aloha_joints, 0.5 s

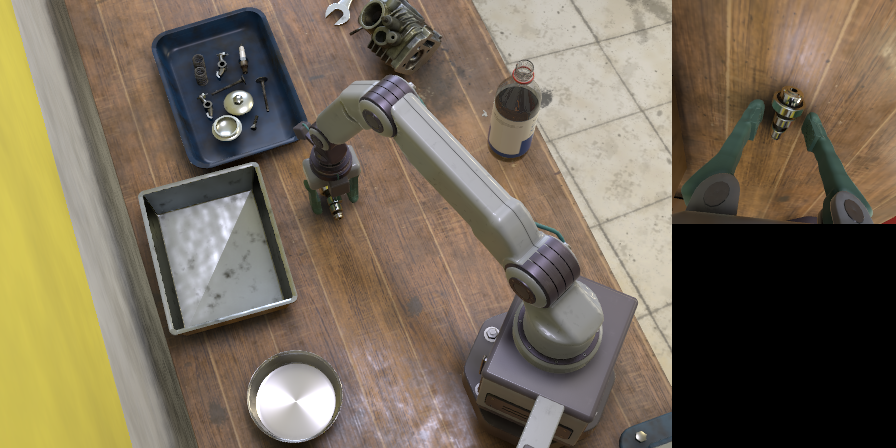R joints 20 66 88 0 26 25, 431 -154 23, -1 0 -100, -70 -71 1, 49. Camera 1 622 1679, 22 -39 -89, -90 -43 -3
[0.343, 1.153, 1.544, -0.006, 0.455, 0.443, 0.49]

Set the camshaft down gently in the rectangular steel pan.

[0.343, 1.167, 1.538, -0.006, 0.446, 0.451, 0.09]
